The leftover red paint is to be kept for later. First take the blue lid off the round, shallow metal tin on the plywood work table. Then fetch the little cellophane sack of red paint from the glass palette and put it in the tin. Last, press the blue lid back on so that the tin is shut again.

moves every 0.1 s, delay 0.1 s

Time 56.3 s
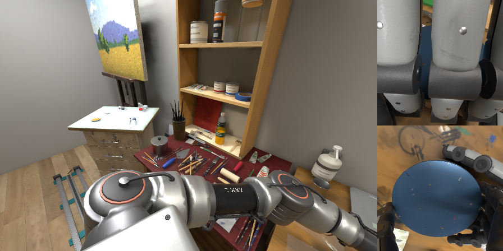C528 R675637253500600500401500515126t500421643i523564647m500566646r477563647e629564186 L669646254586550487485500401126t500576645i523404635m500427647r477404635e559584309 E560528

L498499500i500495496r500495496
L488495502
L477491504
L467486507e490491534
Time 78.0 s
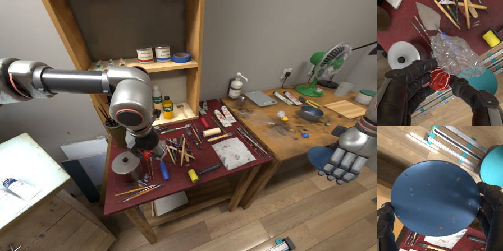C540 R620601320500600500437500422126t500419642i523562647m500565647r477561647e654553246 L466596327491597524591518462018t500518645i523487646m500482647r477488646e384530310 E500541

B524433480
B526432480
B527432480
B528433480
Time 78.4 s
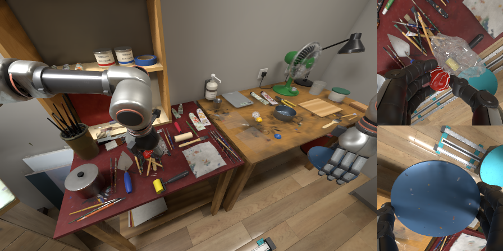C540 R620601320500600500437500422126t500419642i523562647m500565647r477561647e653553246 L466596327491597524591518462018t500518645i523487646m500482647r477488646e384530309 E500541

B528434480
B529434480
B530436481
B531438481
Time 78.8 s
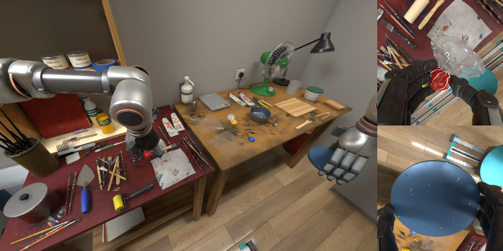C540 R620601320500600500437500422126t500419642i523562647m500565647r477561647e654553246 L466596327491597524591518462018t500518645i523487646m500482647r477488646e384530309 E500541

B531440481
B530442482
B530444483
B530447483
